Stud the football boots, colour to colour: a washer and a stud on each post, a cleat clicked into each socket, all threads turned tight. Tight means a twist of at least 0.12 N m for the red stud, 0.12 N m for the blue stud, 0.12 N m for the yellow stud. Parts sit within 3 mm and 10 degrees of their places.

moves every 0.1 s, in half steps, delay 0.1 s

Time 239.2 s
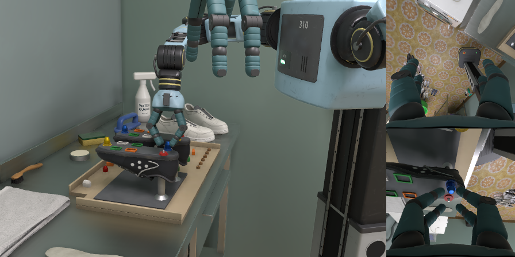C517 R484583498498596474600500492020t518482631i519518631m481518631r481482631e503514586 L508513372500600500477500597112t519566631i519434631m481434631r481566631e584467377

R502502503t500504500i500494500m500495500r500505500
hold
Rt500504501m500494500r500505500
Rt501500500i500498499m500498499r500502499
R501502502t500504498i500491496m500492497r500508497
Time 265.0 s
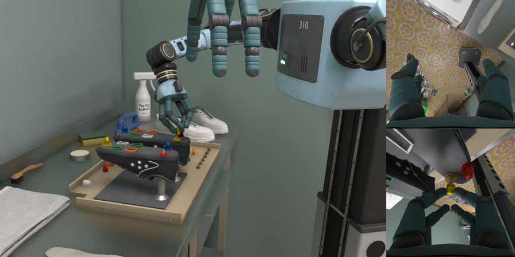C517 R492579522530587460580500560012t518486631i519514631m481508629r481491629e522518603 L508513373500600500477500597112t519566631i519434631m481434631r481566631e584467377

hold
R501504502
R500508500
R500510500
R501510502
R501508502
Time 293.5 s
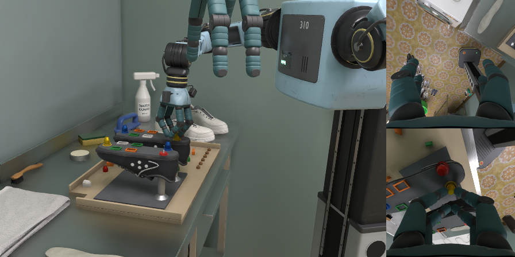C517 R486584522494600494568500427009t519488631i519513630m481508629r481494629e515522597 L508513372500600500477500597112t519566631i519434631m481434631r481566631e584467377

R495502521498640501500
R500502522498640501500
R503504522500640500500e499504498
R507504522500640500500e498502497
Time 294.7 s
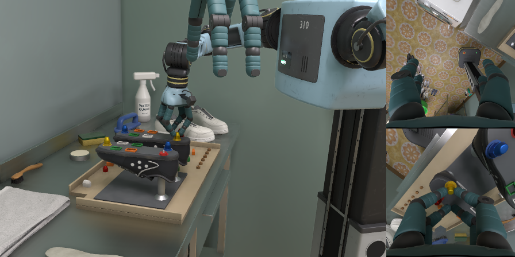C517 R487584529495600507417500445009t519488631i519513630m481508629r481494629e515523597 L508513372500600500477500597112t519566631i519434631m481434631r481566631e584467377

R503502501t500502500i500496499m500499500r500501500
R504500499500492500500t500499500i500499500m500499500r500499500
R499500496500462500500t500498500i500502500m500502500r500498500
R496500493500426500500t500496500i500504500m500504500r500496500
R495500489500398500500i500504500m500505500r500496500
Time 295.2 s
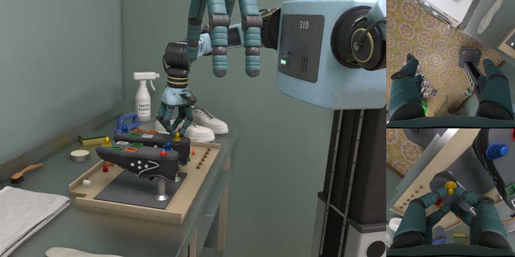C517 R487584528495600506424500435012t519486631i519515631m481509629r481492629e515523597 L508513372500600500477500597112t519566631i519434631m481434631r481566631e584467377

R494500487501386502500
R495498486501384502500t500499500i500501500m500503501r500495501
R497498485501390502500t500499500m500504501r500494501
R500498490500420500500t500499500m500504501r500494501
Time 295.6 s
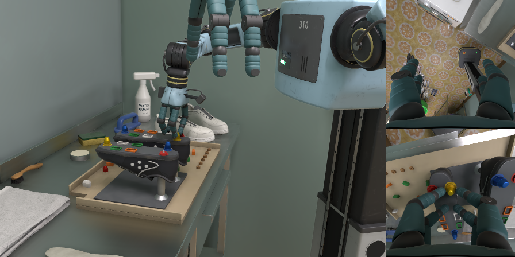C517 R486584526491600502477500403018t519483631i519518631m481513629r481488629e515523597 L508513372500600500477500597112t519566631i519434631m481434631r481566631e584467377

R501500494m500504501r500496501
hold
Rm500502501r500498501
hold
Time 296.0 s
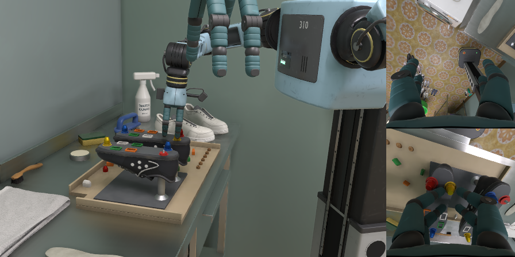C517 R486584525491600500504500400019t519482631i519518631m481517630r481483630e515523597 L508513372500600500477500597112t519566631i519434631m481434631r481566631e584467377

hold
Rt500505500i500496500m500496500r500504500
Rm500495500
Rt500505500i500496500m500495500r500505500
Rt500501500i500498500m500498500r500502500
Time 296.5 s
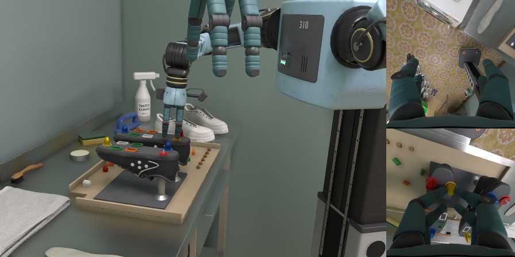C517 R486584525491600500504500400012t519486631i519515631m481514631r481486631e515523597 L508513373500600500477500597112t519566631i519434631m481434631r481566631e584467377

R501502502t500506497i500493497m500493497r500507497
R502504503498506501500
R503504508498538501500t500506498i500492497m500493497r500507497
R503502512500574500500m500496499r500504499
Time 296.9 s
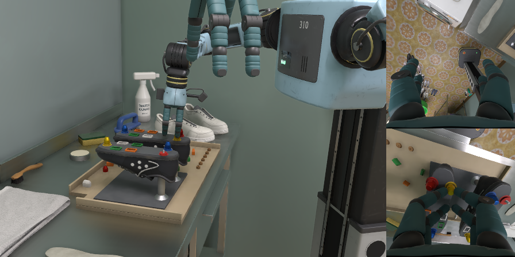C517 R486584525491600500498499400009t519488630i519513630m481508628r481492628e515523597 L508513372500600500477500597112t519566631i519434631m481434631r481566631e584467377

R506502515500602500500e498504497
R508502516500614500500e497504495
R511502517500618500500e498502497
R513502515500612500500e499502498
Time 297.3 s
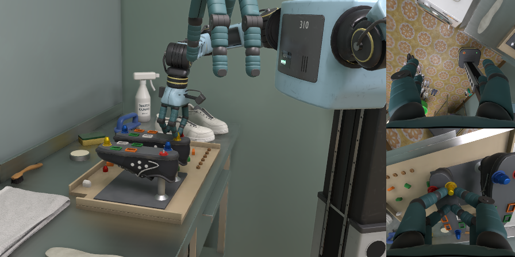C517 R487584527493600505442500419009t518488631i519514630m481507629r481493629e515523597 L508513372500600500477500597112t519566631i519434631m481434631r481566631e584467377

R510502510500580500500
R507502507500544500500i500492498
R505502504500518500500
hold
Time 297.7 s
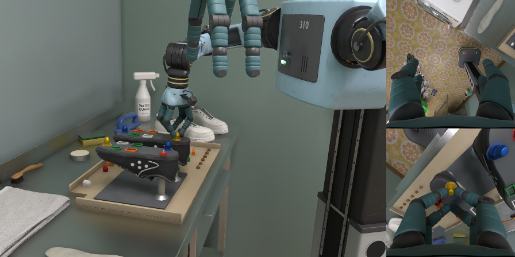C517 R488584528495600507417500444009t518488631i519514630m481507629r481493629e515523597 L508513372500600500477500597112t519566631i519434631m481434631r481566631e584467377

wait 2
R501500502t500502500i500496499m500499500r500501500
Rt500501500i500500499m500499500r500499500
Rt500498500i500502500m500502500r500498500
R501500502500492500500t500496500i500504500m500505500r500496500
R496500498500458500500t500495499i500505500m500505500r500495500
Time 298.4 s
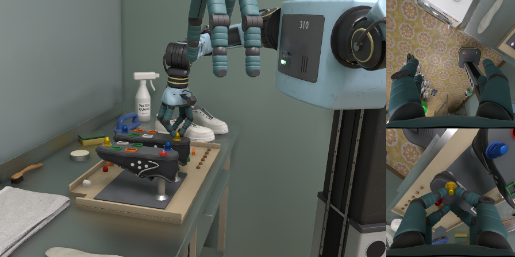C517 R488584529495600507417500444012t518487631i519515631m481508629r481491629e515523597 L508513372500600500477500597112t519566631i519434631m481434631r481566631e584467377

R493500493501418502500m500504500
R492498488501388502500t500498500i500501500m500505501r500496501
R493498486501376502500m500505501r500495501
R496498483500372500500t500499501m500505502r500495502
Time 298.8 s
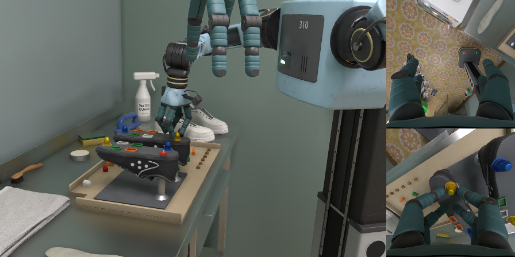C517 R486584527492600504450500413021t518482630i519519631m481514629r481487629e515523597 L508513372500600500477500597112t519566631i519434631m481434631r481566631e584467377

R499500484500370500500m500504501
R502500482500370500500m500503501r500497501
R505500482500370500500e496494498
R509500484500370500500e496492498
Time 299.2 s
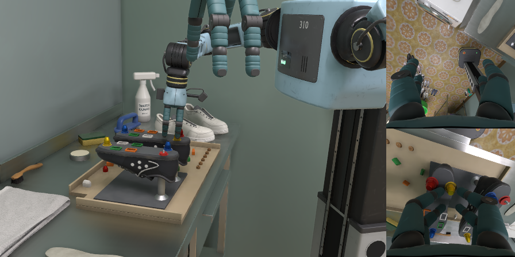C517 R486584524492600498523500403021t518481631i519519631m481518631r481482631e515523597 L508513373500600500477500597112t519566631i519434631m481434631r481566631e584467377

R512498485499370503500e497490499
R515500487498372501500
R518498490498372501500
R520500494500370500500
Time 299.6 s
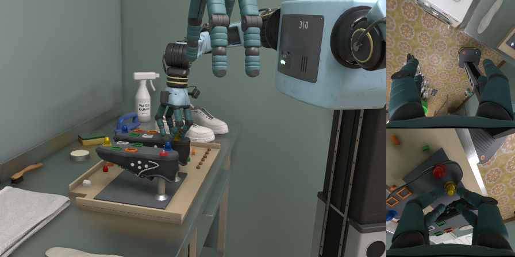C517 R487584521495600492583500444021t518481631i519519631m481518631r481481631e515521597 L508513372500600500477500597112t519566631i519434631m481434631r481566631e584467377

R521500498501370502500
R522502500501370502500
R521504503500370500500
R521506505500370500500
